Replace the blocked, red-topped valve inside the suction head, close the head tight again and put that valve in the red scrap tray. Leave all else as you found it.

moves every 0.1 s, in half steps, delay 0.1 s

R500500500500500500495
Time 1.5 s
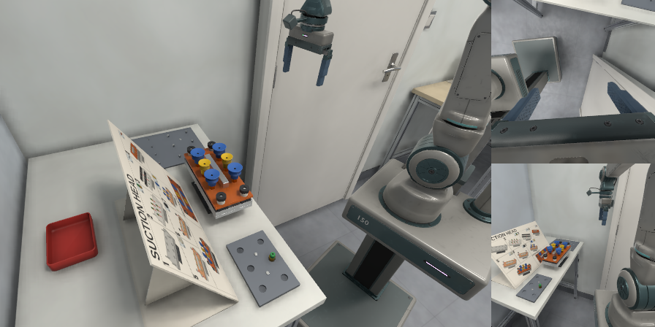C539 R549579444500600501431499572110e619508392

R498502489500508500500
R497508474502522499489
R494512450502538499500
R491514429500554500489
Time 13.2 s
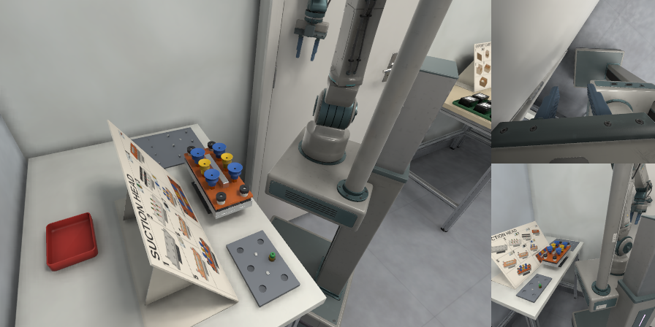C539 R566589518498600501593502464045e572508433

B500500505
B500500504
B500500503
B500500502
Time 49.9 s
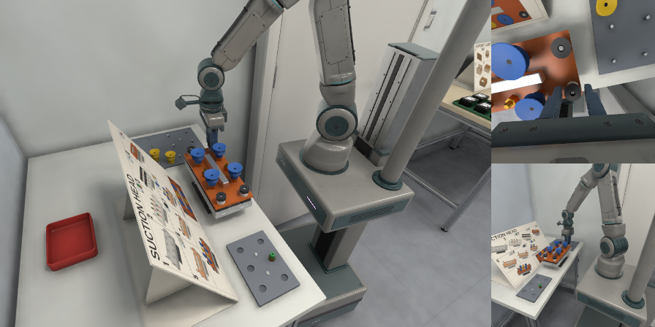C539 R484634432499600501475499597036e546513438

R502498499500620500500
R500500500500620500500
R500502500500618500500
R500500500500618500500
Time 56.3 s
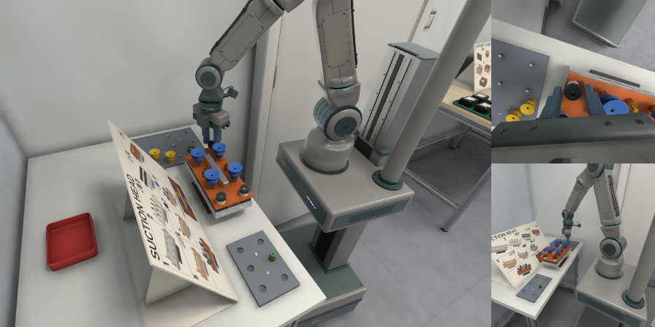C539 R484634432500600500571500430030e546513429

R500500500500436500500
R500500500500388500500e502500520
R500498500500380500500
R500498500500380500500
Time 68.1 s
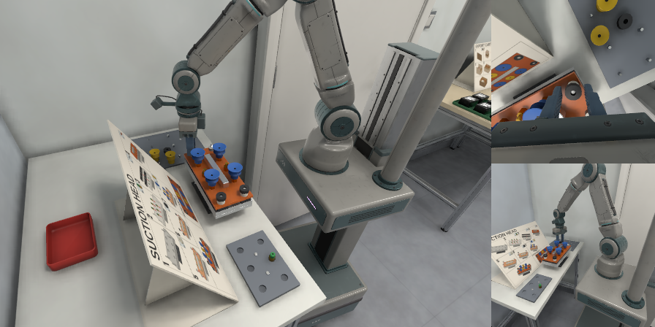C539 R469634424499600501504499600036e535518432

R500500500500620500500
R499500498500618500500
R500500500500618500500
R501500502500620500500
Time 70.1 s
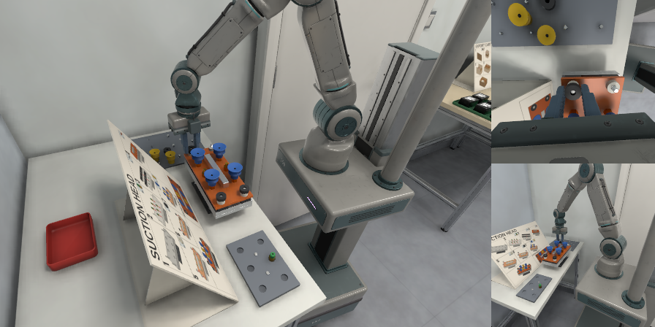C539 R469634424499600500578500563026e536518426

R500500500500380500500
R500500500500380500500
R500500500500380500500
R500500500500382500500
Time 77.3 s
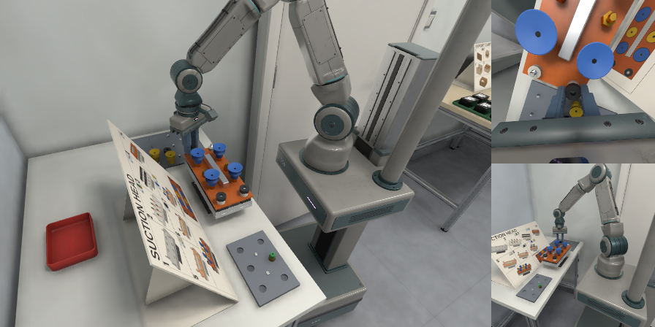C539 R469634424500600500445500417024e533520449

R500500500500618500500
R500500500500618500500
R500500500500620500500
R500500500500620500500
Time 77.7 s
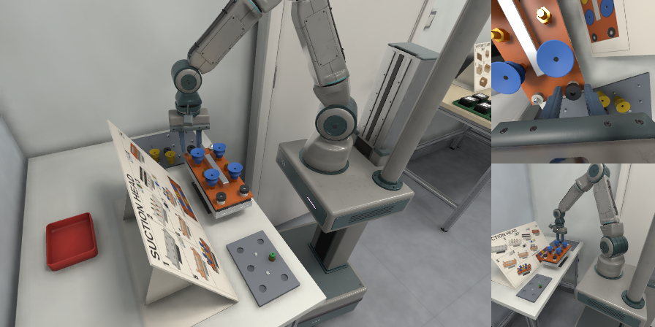C539 R469634424499600500401499487035e534519443

R500500500502620499500
R500500500502620499500
R500500500500620500500
R500500500500618500500
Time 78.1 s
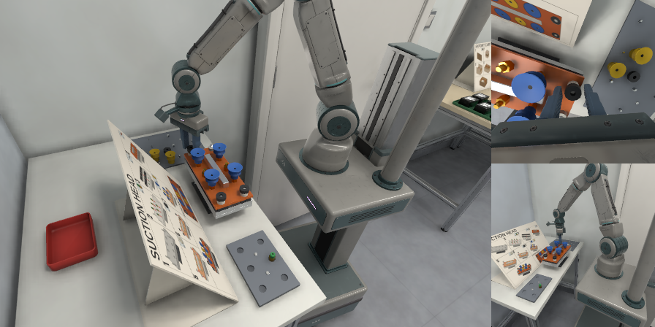C539 R469634424500600501426499568035e534518437

R500500500500618500500
R500500500500620500500e502500483
R500500500500620500500
R500500500500620500500
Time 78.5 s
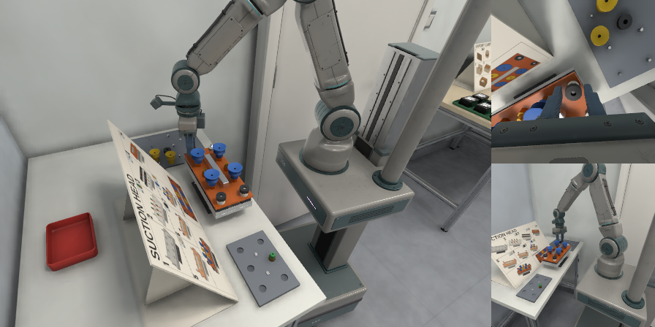C539 R469634424500600500504500600035e535517432

R500500500500620500500
R500500500500618500500
R500500500500618500500
R500500500500620500500
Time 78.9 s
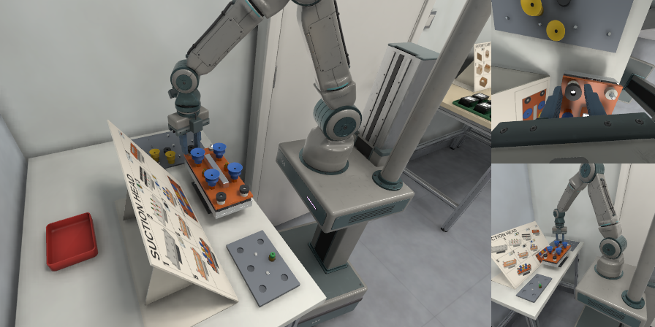C539 R469634424500600500579500561035e535518427

R500500500500620500500
R500500500500620500500
R500500500500620500500
R500498500502620499500
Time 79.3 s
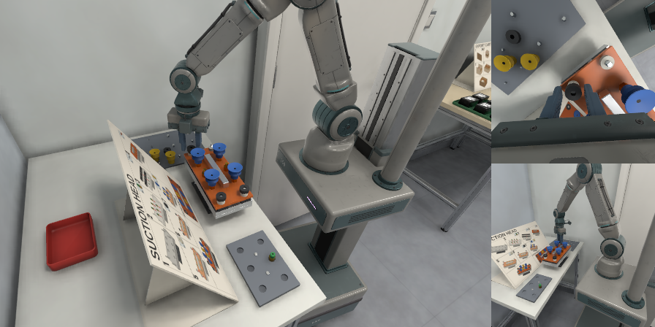C539 R469634424500600500598500478035e536518422

R501498502502618499500
R500500500501602502465e502502483
R500502500501522502500
R500500500500436500500
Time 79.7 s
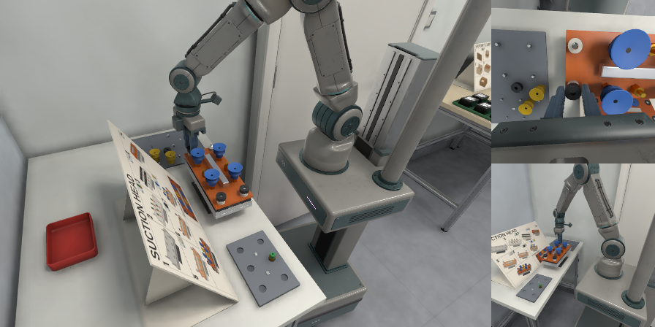C539 R469634424500600500556500417026e536518417

R500500500500390500500
R500500500500380500500
R500500500500380500500
R500500500500380500500
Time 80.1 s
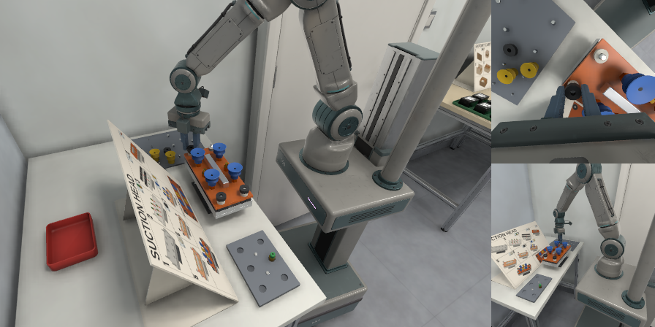C539 R469633424500600500598500480026e536518421

R500498500500380500500
R500498500500380500500
R500498500500380500500
R500498500500380500500
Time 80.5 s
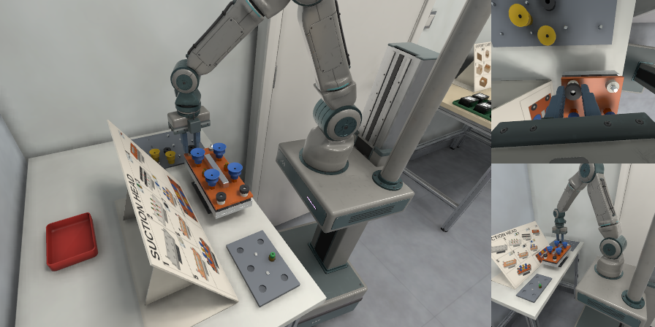C539 R469633424500600500584500554026e536517426

R500498500500380500500
R500498500500380500500
R500498500500380500500
R500498500500380500500
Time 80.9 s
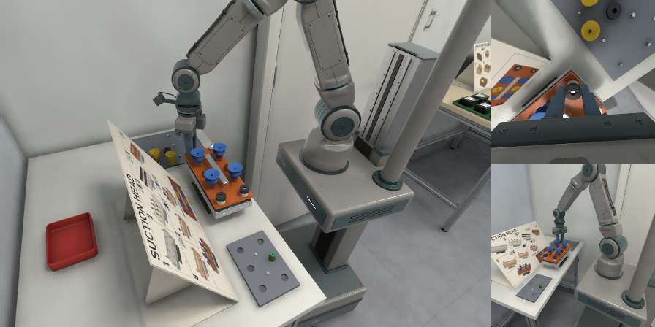C539 R469633424499600500502500600026e536517431

R500498500500380500500
R500498500500382500500
R500498500500382500500
R500496500500380500500
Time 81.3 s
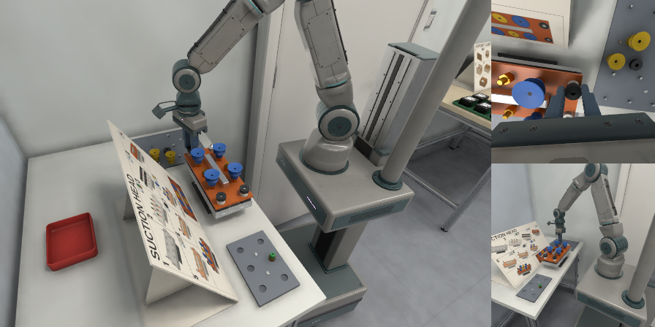C539 R469633424499600500425499566026e535517436

R499496498500380500500
R499496498500380500500
R499496498500380500500e497506534
R502498499500380500500
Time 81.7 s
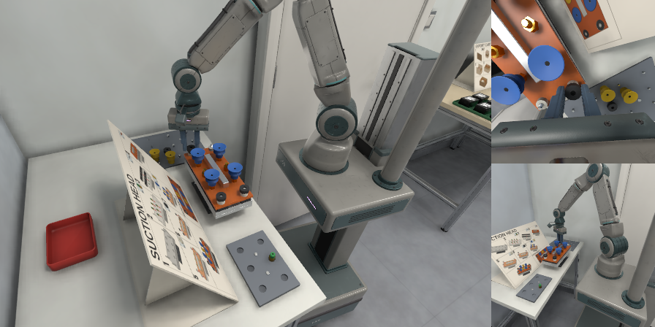C539 R469633424500600501401500485026e534518441

R500500500500382500500
R500500500500390500500
R500500500500428500500
hold
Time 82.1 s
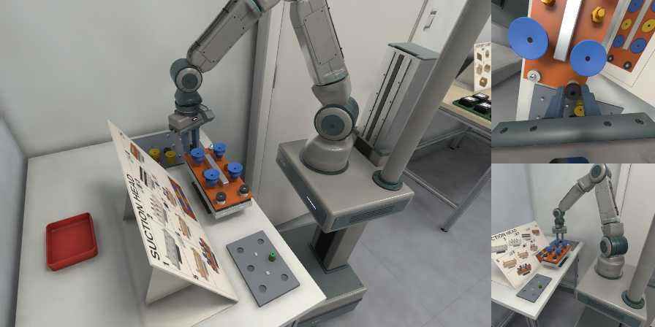C539 R469633424499600501443500418026e534520448

hold
hold
R500478500499532498500
R495458507500566500500
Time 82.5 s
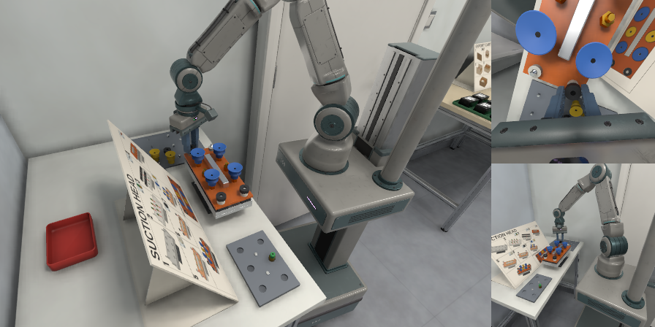C539 R469633424499600501447500415026e534520449

R477466527500590500500
R457492550500602500500
R438520573499608498500
R430536582500608500500
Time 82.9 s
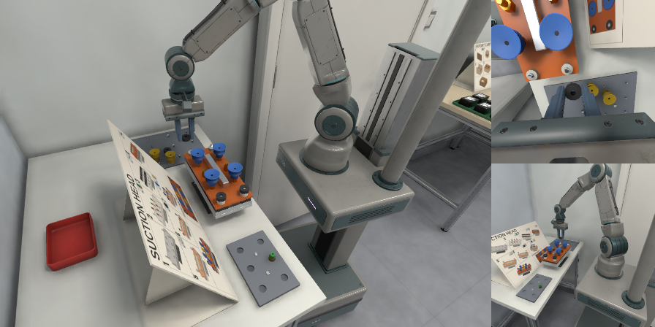C539 R463628432500600500405500469026e535519446

R429548585501610502500
R428554583503610501500
R431560580502610499500
R433566576501606502500
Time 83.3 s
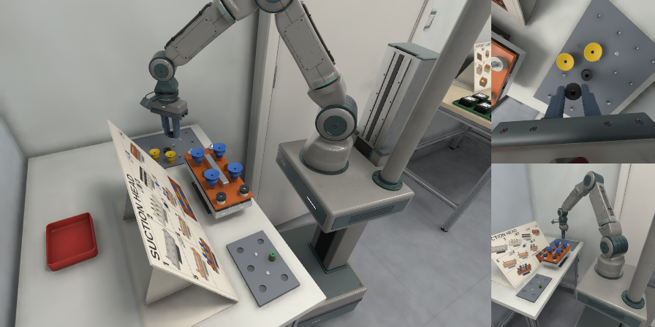C539 R448638449501600500412500547026e522527449

R443570565501596502500
R457570550501580502500
R475560528501548502500
R492544509501518502500
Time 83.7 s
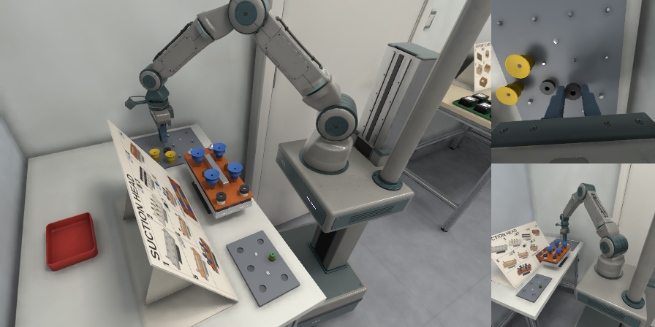C539 R437652462500600500458500591026e508540451

R501522502
R502508499500500500500
hold
hold
R500504500500500500512
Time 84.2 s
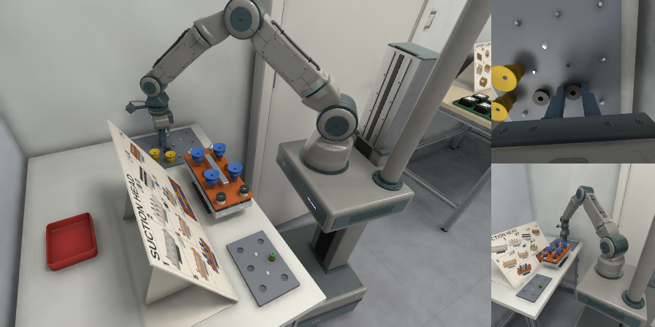C539 R437656462500600500461499592026e505544451

R500498500
R500474500
R503442498
R509410488
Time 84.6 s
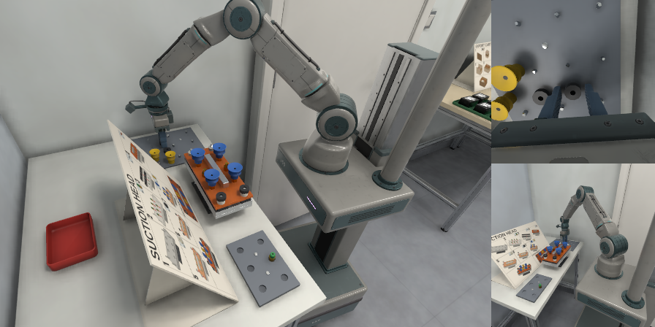C539 R436654462500600500461499592038e506543451

R515392475
R528392456
R541402439
R551418424
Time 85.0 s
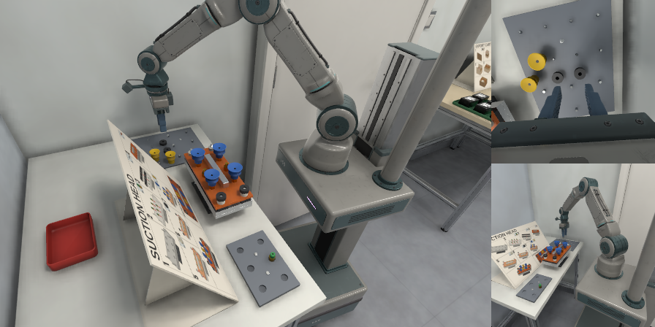C539 R440634457499600501461499592038e516532446

R556432414
R564448407
R565458402
R566468399499502498500
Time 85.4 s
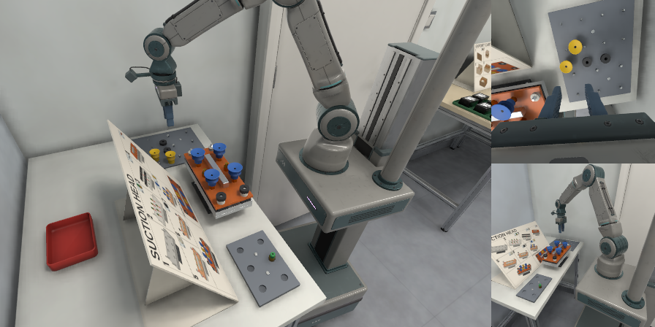C539 R452619440499600501461499592038e530520438

R568478398499512498500
R570488397499538498500
R570494397500564500500
R570502397500578500500
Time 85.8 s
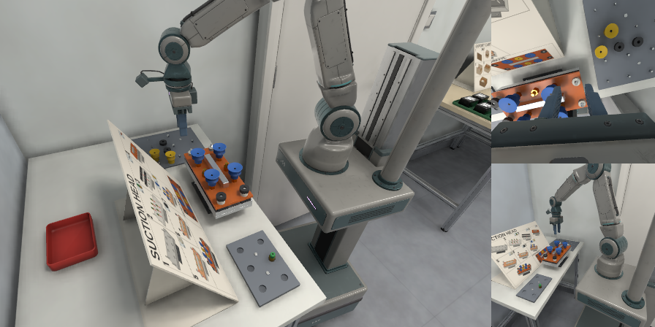C539 R466614418499600500473500596038e543514431

R568508398500582500500
R568518398499582498500
R568526398499582498500
R565536402500582500500
